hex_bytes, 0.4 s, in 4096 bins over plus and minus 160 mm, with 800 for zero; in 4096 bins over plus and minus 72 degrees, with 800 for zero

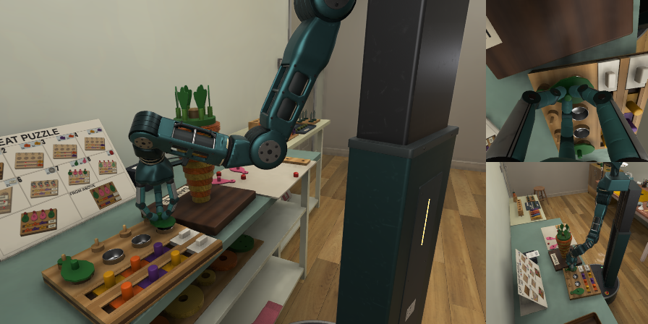R -226 355 699, 0 100 0, 26 0 -97, 8, tips 0 -10 152, 11 6 152, -13 7 152. Base. Camera 1185, -1 30 95, 100 3 0

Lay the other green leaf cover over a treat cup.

804804862800800800FFF800800800800800800800800800800800800
